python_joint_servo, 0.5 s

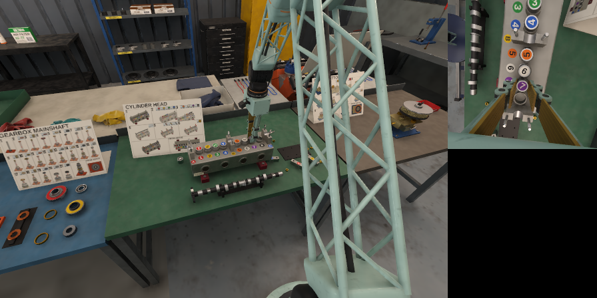R joints 13 43 102 0 35 77, 791 -174 963, 0 0 -100, 100 1 0, 30. Torso joints 186. Base. Head -16 43. Camera 60 187 1621, 70 -20 -68, -27 -96 0
arm.servo_j([0.224, 0.747, 1.782, -0.001, 0.617, 1.341])
arm.gripper.move(0.030)
torso.move(0.186)
base.move(0.000, 0.000, 0.000)
head.move(-0.279, 0.753)

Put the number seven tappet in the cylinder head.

arm.servo_j([0.224, 0.750, 1.784, 0.000, 0.610, 1.340])
arm.gripper.move(0.048)
